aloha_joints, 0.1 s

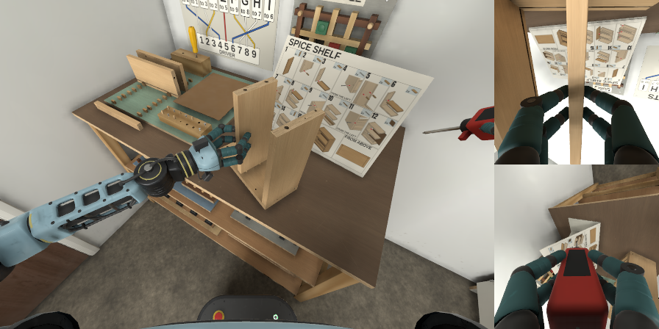R joints 146 108 -95 133 -87 100 66, 363 -402 320, 64 0 -76, -59 64 -49, 29, tips 19 -22 129, 19 24 130, -19 26 130, -19 -25 130. L joints 37 54 -61 121 -40 -1 7, 486 10 165, 54 -84 1, 84 54 0, 10, tips 18 13 130, 19 -13 131, -19 -13 131, -19 13 131. Torso joints 624. Base. Head 0 52. Camera 127 -1 518, 62 0 -79, 0 -100 0
[0.638, 0.949, -1.056, 2.116, -0.707, -0.020, 0.130, 0.09, 0.018, 0.013, 0.130, 0.019, -0.013, 0.131, -0.019, -0.013, 0.131, -0.019, 0.013, 0.131, 2.542, 1.879, -1.658, 2.321, -1.513, 1.750, 1.150, 0.26, 0.019, -0.022, 0.129, 0.019, 0.024, 0.130, -0.019, 0.026, 0.130, -0.019, -0.025, 0.130, 0.624, 0.000, 0.000, 0.000, 0.000, 0.906]

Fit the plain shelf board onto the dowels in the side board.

[0.624, 0.941, -1.046, 2.111, -0.711, -0.016, 0.127, 0.00, 0.018, -0.022, 0.107, 0.019, 0.037, 0.079, -0.019, 0.036, 0.078, -0.019, -0.036, 0.080, 2.542, 1.876, -1.657, 2.319, -1.512, 1.751, 1.151, 0.13, 0.018, 0.013, 0.110, 0.020, -0.028, 0.086, -0.018, -0.028, 0.085, -0.018, 0.029, 0.087, 0.624, 0.000, 0.000, 0.000, -0.002, 0.907]
